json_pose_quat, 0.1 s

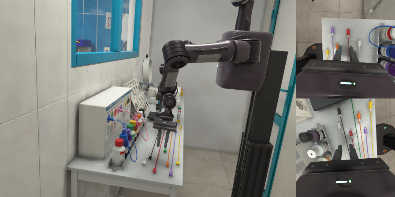R 418 -223 150, 8 -18 -98, -98 15 -11, 23. L 381 209 101, 5 41 -91, 100 -8 2, 23. Base. Camera 330 1217 555, 13 -97 -22, -99 -15 8
{"right": {"position": [0.418, -0.223, 0.150], "rotation": [0.031, 0.643, -0.759, 0.095], "gripper": 0.023}, "left": {"position": [0.381, 0.209, 0.101], "rotation": [0.137, -0.718, -0.663, -0.162], "gripper": 0.023}, "base": [0.000, 0.000, 0.000]}

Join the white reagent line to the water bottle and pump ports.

{"right": {"position": [0.424, -0.259, 0.121], "rotation": [0.094, 0.666, -0.730, 0.123]}, "left": {"position": [0.391, 0.213, 0.056], "rotation": [0.149, -0.695, -0.686, -0.156]}}
